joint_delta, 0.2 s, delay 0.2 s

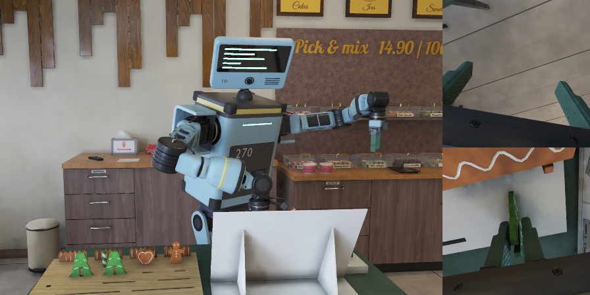R joints 91 56 -101 114 -106 73 7, 397 -268 881, 0 1 -100, 81 -58 0, 16. L joints 111 72 -78 102 97 -108 52, 415 431 1151, 0 -1 -100, -35 94 0, 110. Torso joints 494. Base. Camera 1323 -1241 1367, -75 65 -12, 66 76 0

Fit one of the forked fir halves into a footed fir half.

R543522532537547553499500 B500500500
